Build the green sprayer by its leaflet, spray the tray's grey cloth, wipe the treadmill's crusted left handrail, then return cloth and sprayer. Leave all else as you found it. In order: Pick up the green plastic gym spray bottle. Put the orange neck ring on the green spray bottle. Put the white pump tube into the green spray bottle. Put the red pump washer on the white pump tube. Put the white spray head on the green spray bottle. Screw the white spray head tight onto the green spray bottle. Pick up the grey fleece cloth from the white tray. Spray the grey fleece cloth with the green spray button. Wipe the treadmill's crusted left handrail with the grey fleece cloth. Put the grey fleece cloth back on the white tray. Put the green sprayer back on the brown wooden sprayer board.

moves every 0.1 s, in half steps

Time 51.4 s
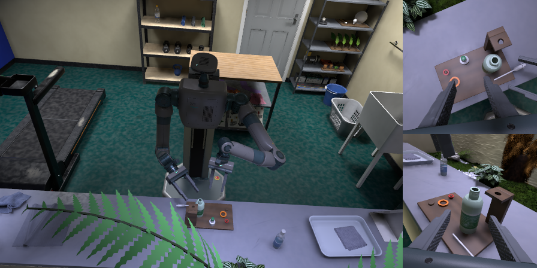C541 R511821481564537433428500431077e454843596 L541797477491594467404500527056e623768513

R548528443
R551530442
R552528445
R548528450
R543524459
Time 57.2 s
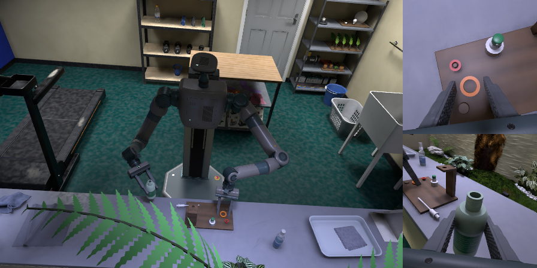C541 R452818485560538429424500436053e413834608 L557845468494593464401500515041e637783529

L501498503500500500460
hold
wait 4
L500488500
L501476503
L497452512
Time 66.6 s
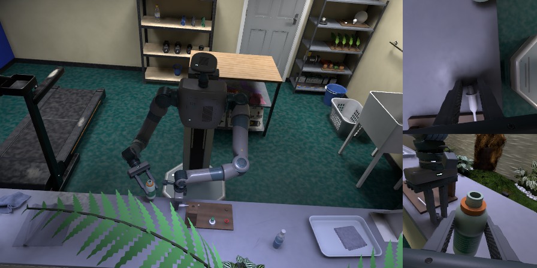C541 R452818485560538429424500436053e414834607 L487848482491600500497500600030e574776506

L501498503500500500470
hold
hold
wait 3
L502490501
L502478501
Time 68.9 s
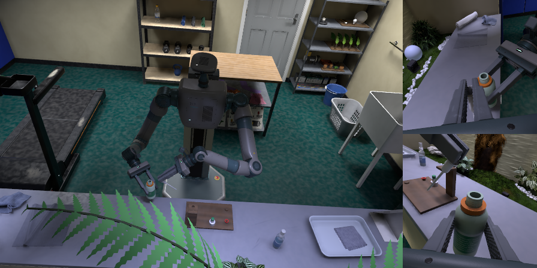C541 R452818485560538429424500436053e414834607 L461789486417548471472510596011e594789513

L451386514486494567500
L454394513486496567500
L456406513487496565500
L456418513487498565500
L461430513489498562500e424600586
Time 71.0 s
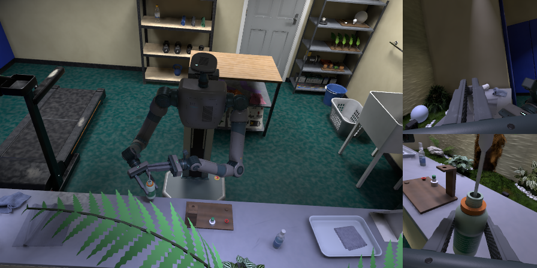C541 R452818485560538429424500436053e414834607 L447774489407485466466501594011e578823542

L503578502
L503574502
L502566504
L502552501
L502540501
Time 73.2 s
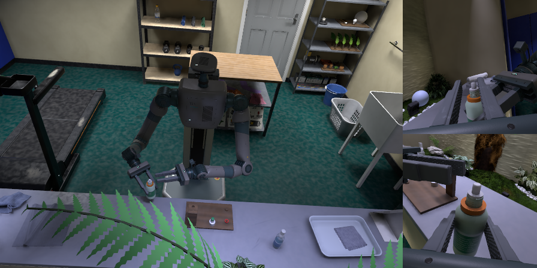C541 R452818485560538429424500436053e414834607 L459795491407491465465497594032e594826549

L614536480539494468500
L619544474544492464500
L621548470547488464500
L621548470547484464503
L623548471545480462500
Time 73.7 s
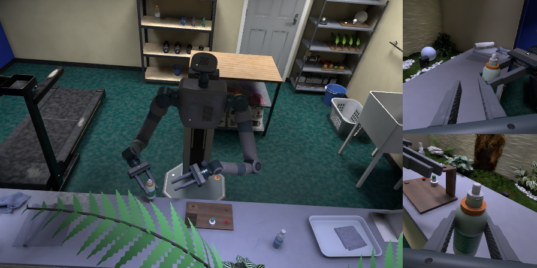C541 R452818485560538429424500436053e414834607 L484805485412526461455478587035e608824551

L625548471543478463500e560458472
L626548469543476463500
L628548470541474462500
L628546470540470464500
L629546473538468463500
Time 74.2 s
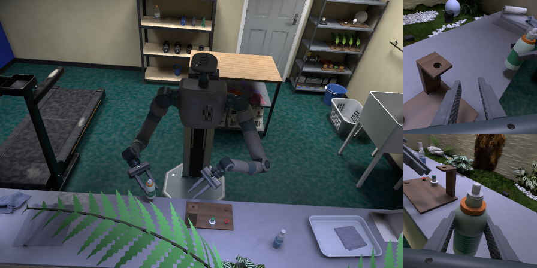C541 R452818485560538429424500436053e414834607 L510816478431559459433470568035e620815545

L629546473534466462500
L631544472532464461503
L631544472529462462500
L631542472527460461500
L630540474525458461500
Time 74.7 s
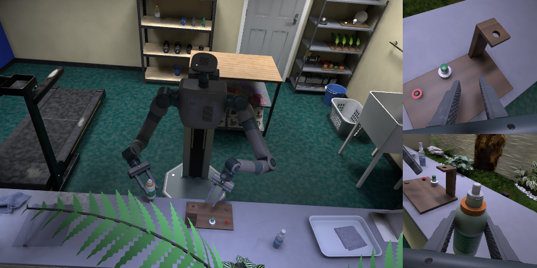C541 R452818485560538429424500436053e414834607 L537825472461583460411479541038e627807540

L630538474523456460500
L633538473519456460500
L627536476515458462500e524452473
L591524484508470472500e524456477
L550510492
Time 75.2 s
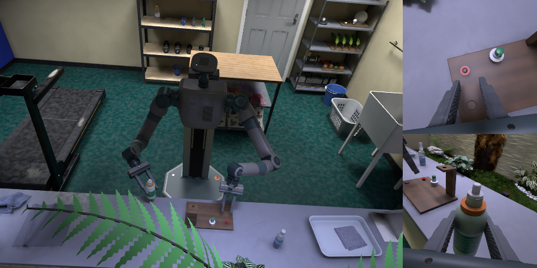C541 R452818485560538429424500436053e414834607 L561832466494593464401499513038e631799536

hold
L504498500501498498500
hold
L499498502
L497508493
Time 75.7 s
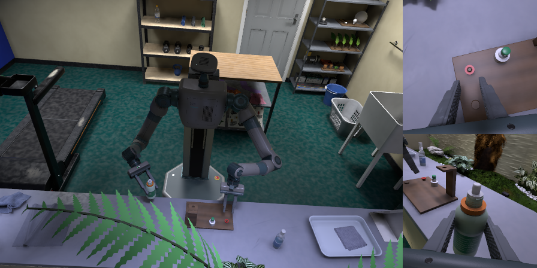C541 R452818485560538429424500436053e414834607 L562833466496593465401500512038e632797535

L496524481
L494540468
L493548460
L494544461
L496536469
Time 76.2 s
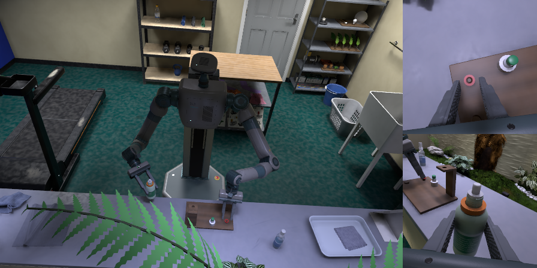C541 R452818485560538429424500436053e414834607 L561841459496594465401500512038e628799534

L497522482
hold
L501502498
hold
hold
hold
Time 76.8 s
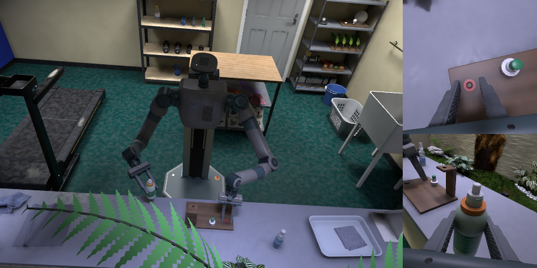C541 R452818485560538429424500436053e414834607 L561843457496593465401500512038e627800534

L500498500500500500462
hold
hold
L501498503
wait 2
L501490503
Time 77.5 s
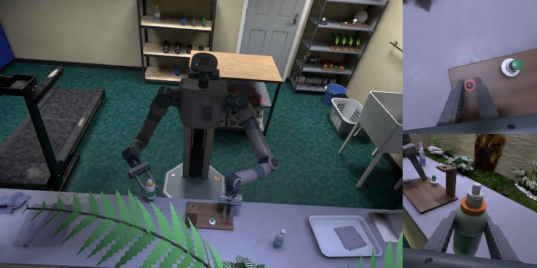C541 R452818485560538429424500436053e414834607 L561843457496593465401500512022e627800534

L501478503
L498454511
L492436521
L461428532500508500500
L426432538503514499500e474464455
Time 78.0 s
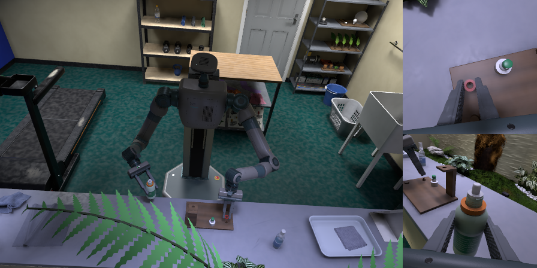C541 R452818485560538429424500436053e414834607 L559835460496593464401500513022e627797532

L393440541503520499500e456460443
L379446541503524499500e448446433
L373450543503526499500e438450434
L373448543503526499500e436440433
L373450543502524501500e426448438
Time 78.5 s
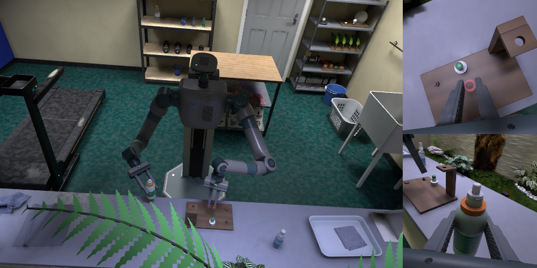C541 R452818485560538429423500436053e414834607 L535823468491594467404501529022e616787519

L373448543502526501500e422442441
L372450544502526501500e418444446
L373448543502526501500e410448452
L373450543502524501500
L373448543502524501500e400452463
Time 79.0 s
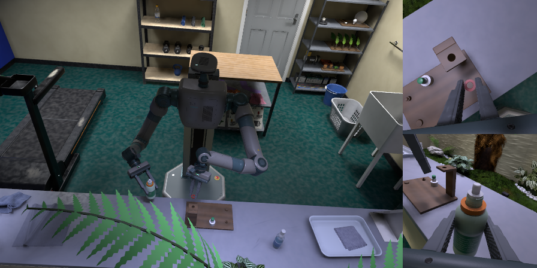C541 R452818485560538429424500436053e414834607 L508813477485594470411501545022e598776508

L372450544501526503500e402440464
L373448543499526502500
L373448543499526502500
L375448544499526502500
L375448544498526503500
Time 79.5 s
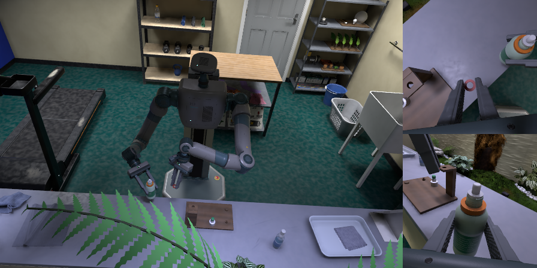C541 R452818485560538429423500436053e414834607 L481803485480594473421500561022e575765502

L375448544498524503500
L373448543498524503500
L380450540498524503500
L414464531
hold
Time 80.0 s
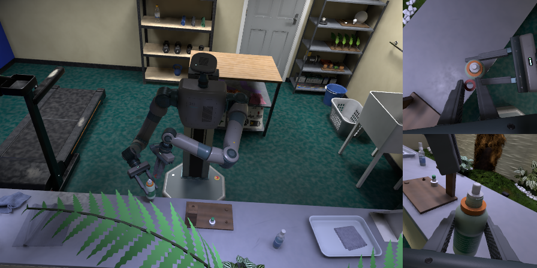C541 R452818485560538429423500436053e414834607 L456793494474594476432500573022e554757503

L488492507
hold
hold
hold
L497500498
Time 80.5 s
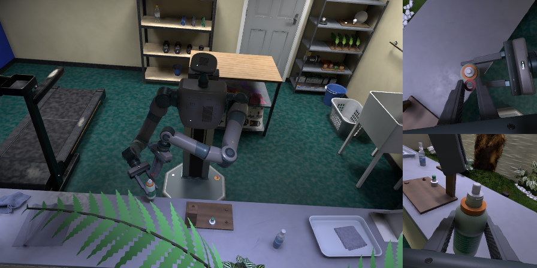C541 R452818485560538429424500436053e414834607 L454792494473593476433500574022e552756503

L491502492
L482504484
L475506479498502499500
L473508478
L479510482
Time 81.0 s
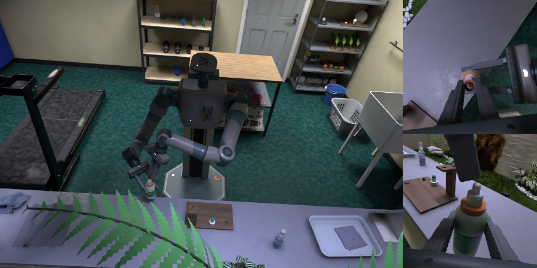C541 R452818485560538429423500436053e414834607 L450794491474594476433500575022e549756504

L489512488
L495516497
L501518503
L502520504
L503518502
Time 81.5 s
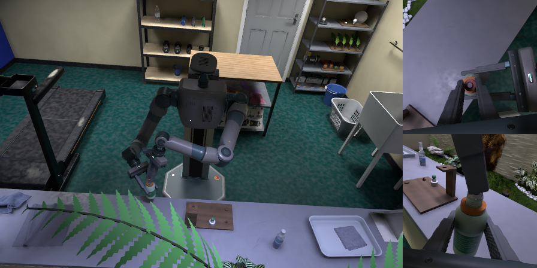C541 R452818485560538429424500436053e414834607 L448798489474593476433500575022e548757505

L502518501
L502512501
L502506501500500500514
hold
hold
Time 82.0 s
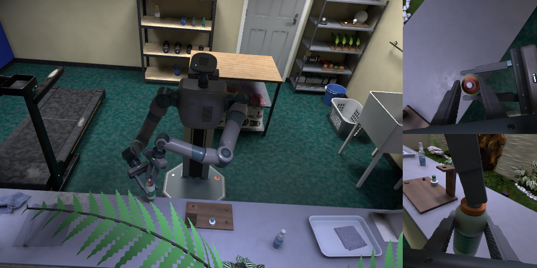C541 R452818485560538429424500436053e414834607 L448800489474593476433501575036e548759505

hold
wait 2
L504484505
L507468507
L511444512
L519430512
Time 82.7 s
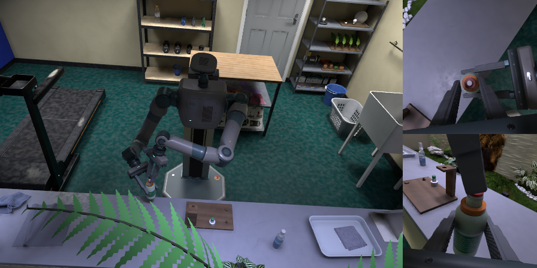C541 R452818485560538429424500436053e414834607 L449795490474593476434501575036e548757504

L537436505501502498500
L556456493503504495503
L584486476504508490500e556496486
L606510463505512489500
L622526454506514487500
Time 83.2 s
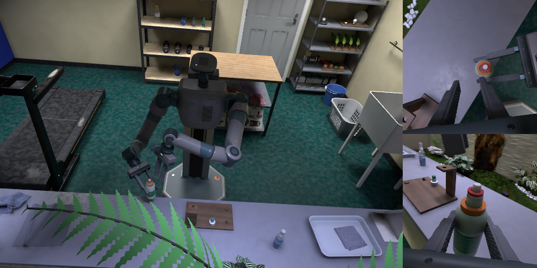C541 R452818485560538429424500436053e414834607 L464790486477595479437502578039e557753502

L626532452507516485500
L626534452507516485500
L626534452507516485504
L627534450509514487500
L628534451509514487500
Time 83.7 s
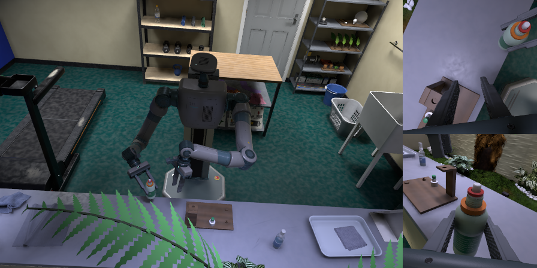C541 R452818485560538429424500436053e414834607 L490797475485598486447504585043e578755500

L628534451509516487500
L627534450509516487503
L624536451508516488500
L620542453508514488500
L613554456508514488500
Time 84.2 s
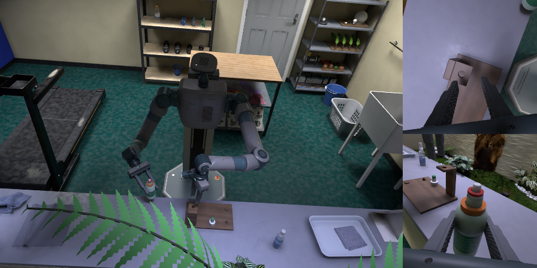C541 R452818485560538429424500436053e414834607 L515805464492599493457503590046e595756501

L607568459506512490500e550526515
L597582462506512490500e541534517
L591592465505512492503e536540518
L584600468505510492500
L578598471504510493500
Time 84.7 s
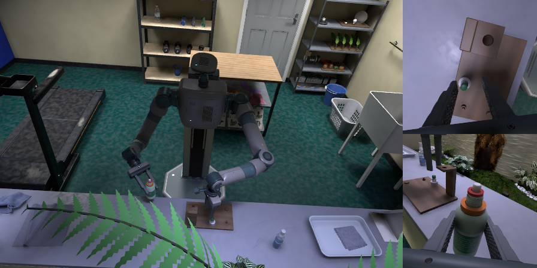C541 R452818485560538429424500436053e414834607 L534824456499600499465500594049e605763505

L555570481
L533536490
hold
hold
hold
hold
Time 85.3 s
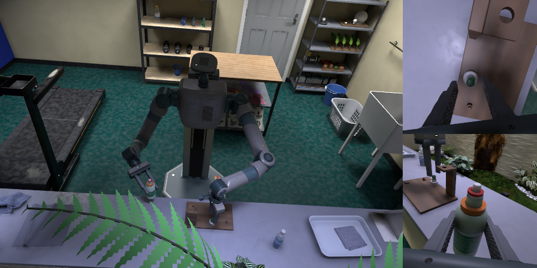C541 R452818485560538429424500436053e414834607 L540831454500600499467500595049e607766506

hold
hold
L501520503501500498500
L500544504
L500562504
L501564503
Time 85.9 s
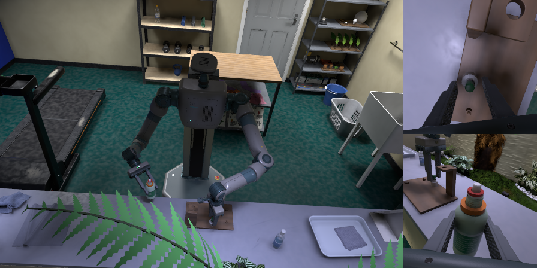C541 R452818485560538429424500436053e414834607 L539838454501600500467500595049e606769507

L502554501500498500500
L502540504
L501520503
hold
L502502501
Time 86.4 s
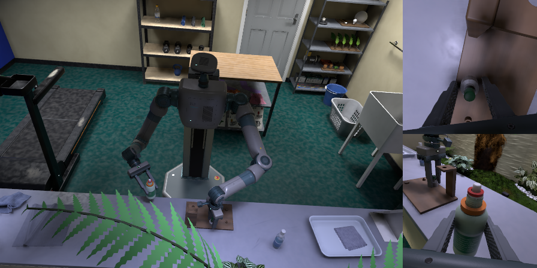C541 R452818485560538429424500436053e414834607 L540845454501600500467500594049e605772508

hold
hold
hold
L501498503500500500460
L501498503500500500460
L501498503500500500463
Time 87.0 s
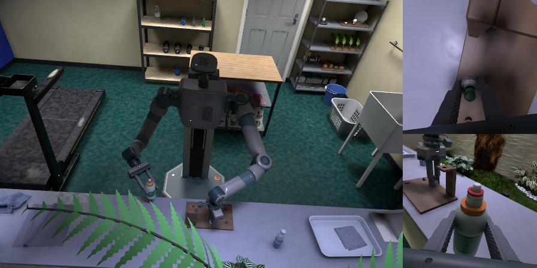C541 R452818485560538429424500436053e414834607 L540845454501600500467500594033e605773508

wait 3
L502490501
L502478501
L499450502
L495424504500496500500
L479400510500484500500
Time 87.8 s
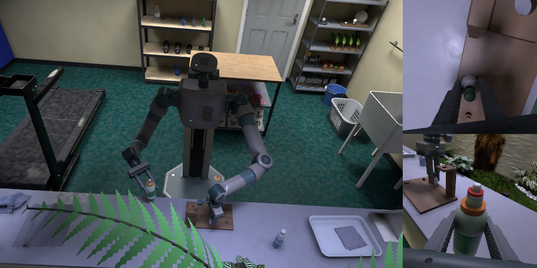C541 R452818485560538429424500436053e414834607 L539839454501600500466500594033e606770507

L463386517500468500500
L447380523500456500500
L439378525500450500500
L432382528500446500500e458432476
L428390530502442501500e452420474
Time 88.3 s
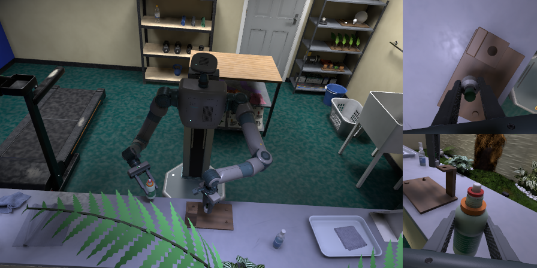C541 R452818485560538429424500436053e414834607 L529815458500600500440500580033e600759503

L424406534502438501500e448418477
L421426535502434501500e441438481
L415448536500430500500e436450485
L413464537500428500500e434458489
L407474538499424502500e430466491
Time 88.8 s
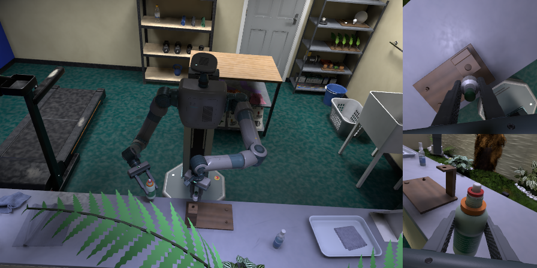C541 R452818485560538429424500436053e414834607 L512800465500600500410500543033e589745499

L403480540499422502500
L403486540499420502500
L403488540501420503500
L403488540501420503500
L400486541499420502500
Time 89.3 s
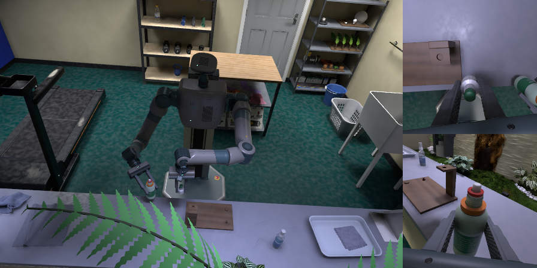C541 R452818485560538429424500436053e414834607 L491797473499600500401499487033e572742498

L400486541500418500500
L400486541500418500500
L402488542500418500500
L402488542499420502500e404486520
L402488542499420502500e409472523
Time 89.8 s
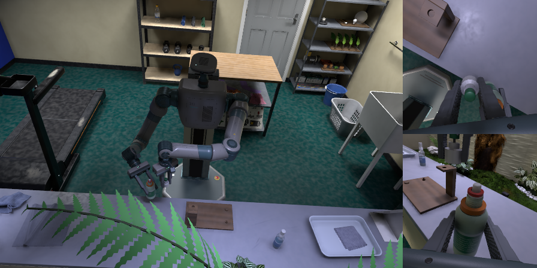C541 R452818485560538429424500436053e414834607 L470795482500600500425500434033e552740501

L401486539501420503500
L403486540501418503500
L407486538501422503500
L434490529499444502500
L466494516
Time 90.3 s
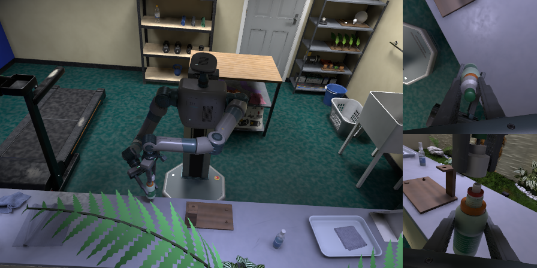C541 R452818485560538429423500436053e414834607 L450793489499600500470500404033e534736508

hold
hold
hold
hold
L501506503501500498500
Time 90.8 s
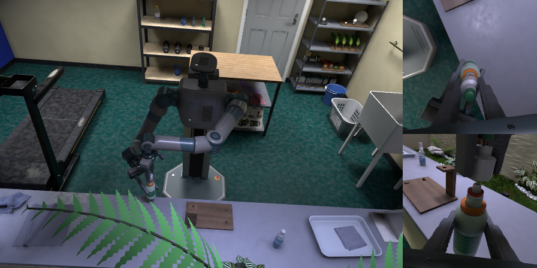C541 R452818485560538429424500436053e414834607 L449793490498600500475499403033e533736508

L502514501
L502526501501500498500
L503530502501500498500
L503534502
L502532504
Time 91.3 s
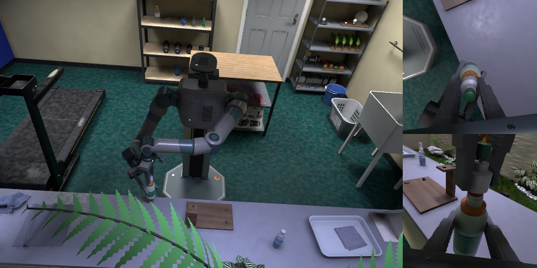C541 R452818485560538429424500436053e414834607 L449798490500600501475501403033e532739509

L501526503
L502520501
L503514502
L503506502
hold
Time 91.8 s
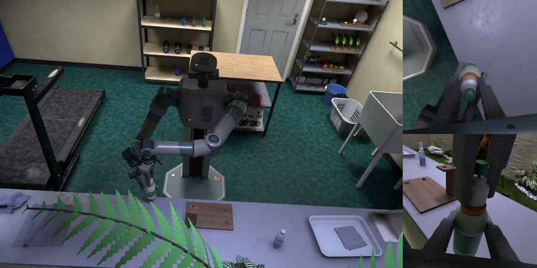C541 R452818485560538429424500436053e415834607 L449802490500600501475501403033e532741509

hold
L503500502500544500500
L503500502500590500500
L503500502500624500500
L503500502499636502500
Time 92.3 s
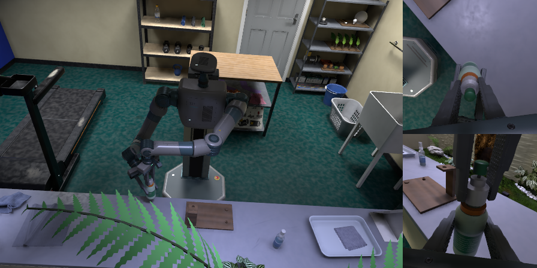C541 R452818485560538429424500436053e415834607 L449802490500600501440500420033e532740509

L503500502499640502500
L502500504499640502500
L505500503500640500500
L505500503500640500500
L505500503500640500500
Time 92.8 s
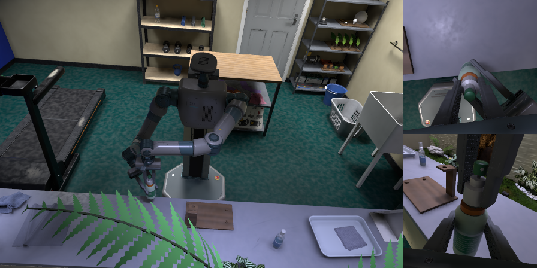C541 R452818486560538429424500436053e414834607 L449802490500600501400499507033e532739509

L503500502499640502500
L505500503499642502500
L505498503500642500500
L505498503500640500500
L503500502500640500500
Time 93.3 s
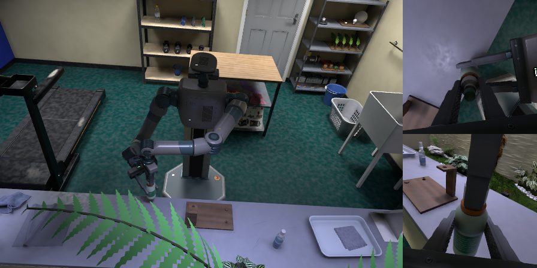C541 R452818485560538429424500436053e414834607 L449802490499600501453499588033e532738509

L503500502500640500500e493504503
L503500502500640500500
L505498503500640500500
L505498503500640500500
L505498503500642500500
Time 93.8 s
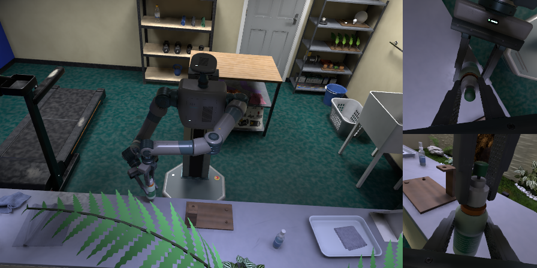C541 R452818485560538429424500436053e414835607 L449802490499600501549500587033e532738509

L505498503500642500500
L503498502500640500500
L503498502500640500500
L503498502500640500500
L503498502500640500500
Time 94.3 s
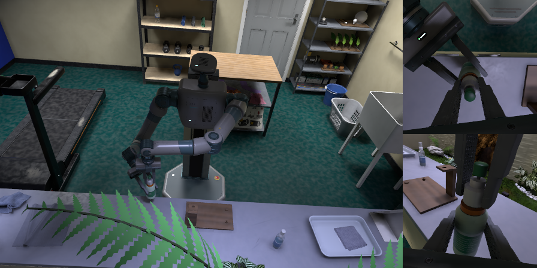C541 R452818485560538429424500436053e414835607 L449802490500600501600500504033e532737509

L503498502500638500500
L503498502500632500500
L503498502500594500500
L503498502500552500500
hold
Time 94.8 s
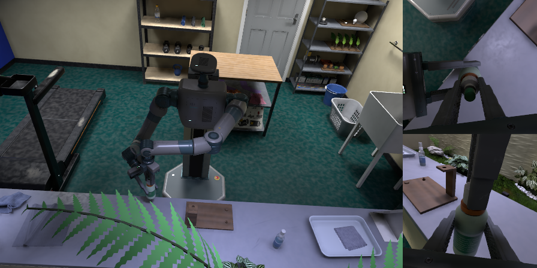C541 R452818485560538429423500436053e414835607 L449802490500600501573501431033e532737509

hold
hold
hold
L503500502500500500515
L503500502500492500500
L503500502500456500500
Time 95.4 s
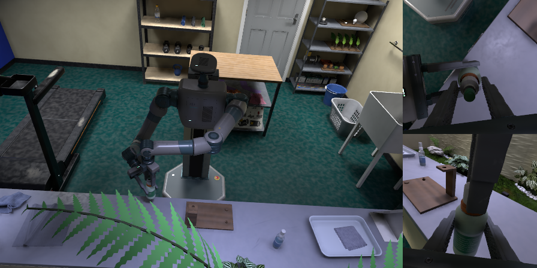C541 R452818485560538429424500436053e414835607 L449803490500600501572501430048e532737509

L503500502500412500500
Re499498497 L503498502500380500500e496510502
L503498502501366498500
L502498504501362498500
L502498504501362498500
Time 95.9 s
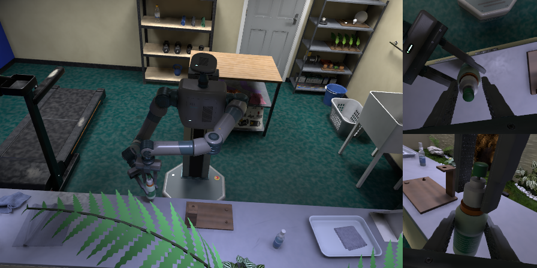C541 R452818485560538429424500436053e414834607 L449803490500600501600500501048e532738509

L501498503500362500500
L501498503500360500500
L502496504500360500500
L503496502500360500500
L503496502500362500500
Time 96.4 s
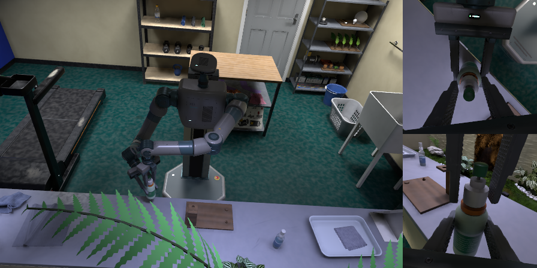C541 R452818485560538429424500436053e414834607 L449803490500600501552499585048e532738509

L502498501500362500500
L502498501501362498500e492512505
L503498502501360498500
L502498504501360498500
L502498504500360500500
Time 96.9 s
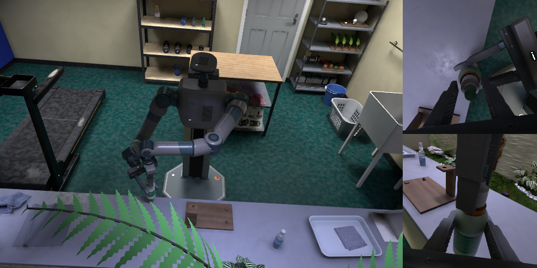C541 R452818485560538429424500436053e414834607 L449803490500600501456499590048e532739509

L501498503498362499500
L502498501498362499500
L503498502501362498500
L503498502500360500500
L503498502500360500500
